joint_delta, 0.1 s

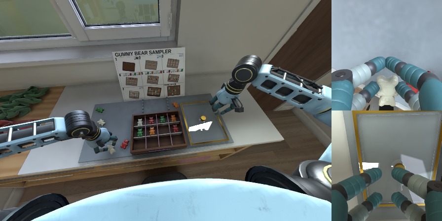R joints 63 75 -64 123 84 -94 -43, 395 -293 159, 0 0 -100, 0 100 0, 11, tips 19 -13 131, 19 14 131, -19 14 131, -19 -14 131. L joints 94 74 -121 136 -111 71 8, 325 254 56, 3 2 -100, 55 -84 0, 0, tips 19 5 131, 19 -8 131, -19 -17 131, -19 19 131. Torso joints 705. Base. Camera 124 -8 594, 56 -6 -83, -11 -99 0

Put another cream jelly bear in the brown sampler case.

R500499500498499500499501t500500500i500499500m500500500r500500500 L514445555512559550744500t500497499i500503498m500506498r500495498 B500500500
